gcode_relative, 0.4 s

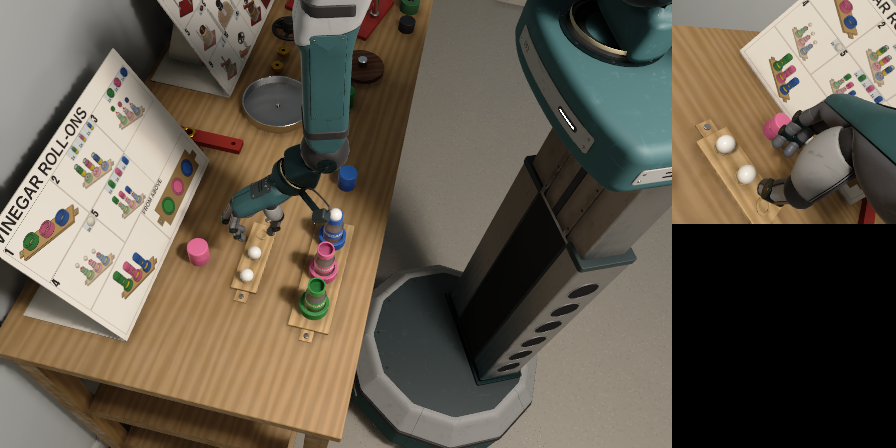R 528 -45 95, 0 0 -100, 99 -13 0, 37, tips 15 21 124, 24 73 126, 7 73 125. Base. Camera 577 514 987, -18 -52 -84, -97 22 8

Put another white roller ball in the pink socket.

G91 G1 X5.4 Y0.1 Z-15.9
